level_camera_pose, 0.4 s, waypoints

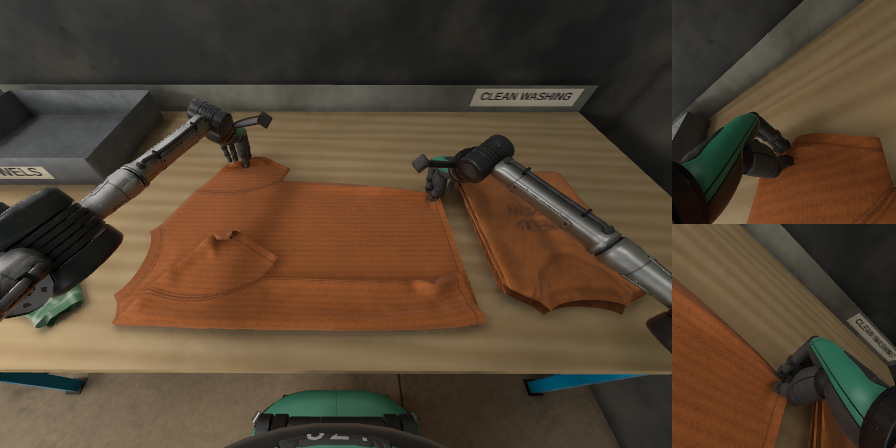R 241 469 466, 1 100 3, 0 -2 100, 0, tips 14 35 125, 21 50 126, 2 50 126, -12 47 122, -28 49 109. L -253 470 592, 0 100 1, 18 1 -98, 0, tips 15 -39 125, 22 -52 126, 7 -51 126, -13 -47 122, -28 -48 109. Base. Head 0 45. Camera 486, 0 79 62, 100 0 0
R560617366501600503500498600000t500500500i500500500m500500500r500500500l500500500 L437618398500600501518501402000t500500500i500500500m500500500r500500500l500500500 B500500500 E500500

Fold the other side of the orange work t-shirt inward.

R560615366501600503500497600000t506539480i498478489m503487493 L437611396500600503516503401000t505460478i496524488m498511494r500499500
